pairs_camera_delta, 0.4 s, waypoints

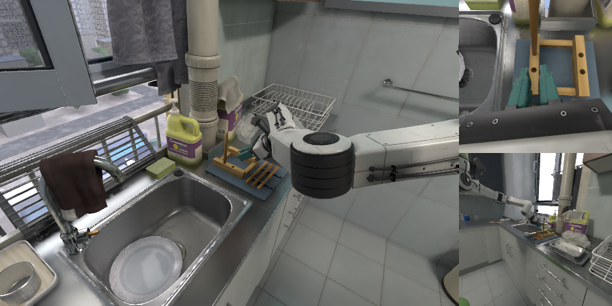R 50 7 869, -64 32 70, 44 -60 67, 18. Base. Camera 780, 6 -82 -57

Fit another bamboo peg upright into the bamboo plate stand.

position x=+32 y=+6 z=-8 rotation rx=+5.1 ry=-0.4 rz=-29.9 | base forward=+0 left=+0 turn_left=+0.0
